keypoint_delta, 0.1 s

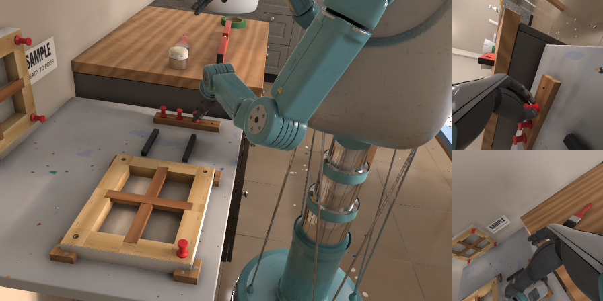R -20 231 1076, -44 49 -75, -65 41 64, 96, tips 15 -12 123, 21 106 124, 4 106 125. L -32 542 1015, -47 87 13, -27 0 -96, 9, tips 15 -35 125, 24 -59 126, 7 -58 126. Base. Camera 579, 6 54 84, 99 -10 0

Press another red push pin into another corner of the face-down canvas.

L500500500502501508497501491t500499499i500505500m500503499 B500500500
